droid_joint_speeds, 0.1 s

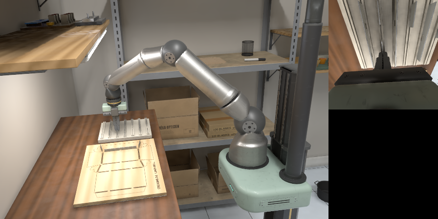R joints 21 42 -16 79 12 60 51, 562 -315 945, 0 0 -100, -100 0 0, 1. Torso joints 510. Base. Camera 456 963 1515, -9 -93 -36, -99 12 -5

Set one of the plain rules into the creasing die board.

[-0.01, -0.05, -0.01, -0.03, -0.01, 0.07, 0.01, 1.00, 0.001, 0.000, 0.000, 0.00]
